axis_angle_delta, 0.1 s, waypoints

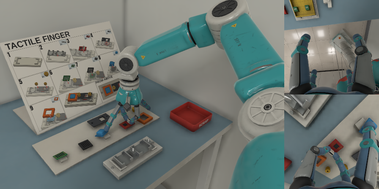R 327 -639 32, -1 0 -100, 78 -62 -1, 11, tips 0 -12 122, 92 0 112, 0 12 122, -90 0 114. L 416 -49 260, 0 0 -100, 0 -100 0, 126, tips 0 73 123, 73 0 123, 0 -73 123, -73 0 123. Camera 208 36 536, 10 -85 -51, -99 -14 4

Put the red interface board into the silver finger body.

right position: 0.0 0.0 0.1; rotation: -0.60 -0.79 0.08 0.7; gripper: 0.0; thumb: 0.0 1.1 -0.6; index: -0.5 0.0 0.4; middle: 0.0 -1.5 -0.8; ring: 0.6 0.0 0.4
left position: -0.1 0.1 0.0
